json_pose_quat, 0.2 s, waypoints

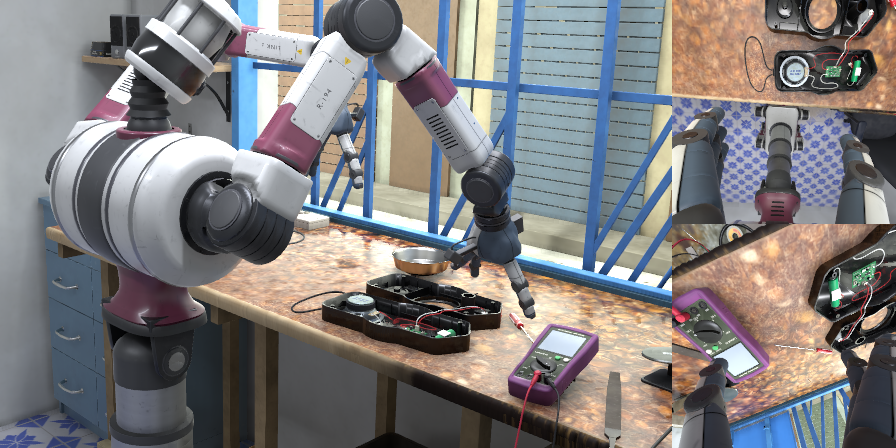R 513 -372 1135, 41 10 -91, 24 95 21, 126, tips 0 -76 145, 23 100 131, 0 74 147, -23 100 131. L 460 8 1289, 0 0 -100, 0 -100 0, 126, tips 0 76 145, 23 -74 147, 0 -74 147, -23 -74 147. Camera -713 -1167 1591, 69 68 -23, 71 -71 2
{"right": {"position": [0.513, -0.372, 1.135], "rotation": [0.198, 0.141, 0.967, 0.080], "gripper": 0.126, "thumb": [0.000, -0.076, 0.145], "index": [0.023, 0.100, 0.131], "middle": [0.000, 0.074, 0.147], "ring": [-0.023, 0.100, 0.131]}, "left": {"position": [0.460, 0.008, 1.289], "rotation": [0.001, 1.000, 0.000, 0.001], "gripper": 0.126, "thumb": [0.000, 0.076, 0.145], "index": [0.023, -0.074, 0.147], "middle": [0.000, -0.074, 0.147], "ring": [-0.023, -0.074, 0.147]}}

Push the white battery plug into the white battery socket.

{"right": {"position": [0.562, -0.336, 1.116], "rotation": [0.245, 0.280, 0.920, 0.128], "thumb": [0.000, -0.075, 0.145], "index": [0.023, 0.103, 0.128], "ring": [-0.023, 0.103, 0.128]}, "left": {"rotation": [0.001, 1.000, 0.000, 0.000]}}
